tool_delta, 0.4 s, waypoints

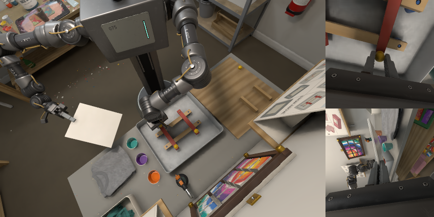R -607 716 246, 83 31 -46, -32 95 8, 3. L -134 849 234, 0 100 0, -80 0 -60, 23. Base. Camera 915, -13 92 37, 99 14 0

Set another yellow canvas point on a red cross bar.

R500500500500500500497 L499500512500500500477
